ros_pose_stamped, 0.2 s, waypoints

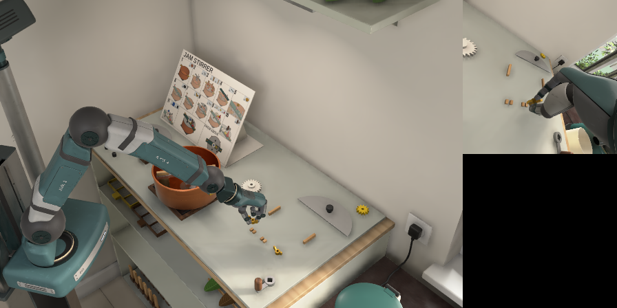R 577 267 107, 4 1 -100, 90 44 4, 4, tips 15 32 125, 16 56 126, 7 45 64. Base. Camera 836 -791 1270, -22 74 -64, 96 26 -4
pose: {position: {x: 0.5772, y: 0.2670, z: 0.1067}, orientation: {x: 0.528, y: 0.849, z: 0.017, w: 0.014}}
gripper: {position: 0.0036}
thumb: {thumb_x: 0.0151, thumb_y: 0.0315, thumb_z: 0.1248}
index: {index_x: 0.0161, index_y: 0.0556, index_z: 0.1259}
middle: {middle_x: 0.0067, middle_y: 0.0446, middle_z: 0.0637}
base: {forward: 0.0000, left: 0.0000, turn_left: 0.000}

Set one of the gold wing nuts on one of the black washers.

pose: {position: {x: 0.5315, y: 0.2946, z: 0.1277}, orientation: {x: 0.496, y: 0.868, z: 0.014, w: 0.010}}
gripper: {position: 0.0000}
thumb: {thumb_x: 0.0170, thumb_y: 0.0474, thumb_z: 0.1203}
index: {index_x: 0.0182, index_y: 0.0405, index_z: 0.1199}
middle: {middle_x: 0.0067, middle_y: 0.0450, middle_z: 0.0632}
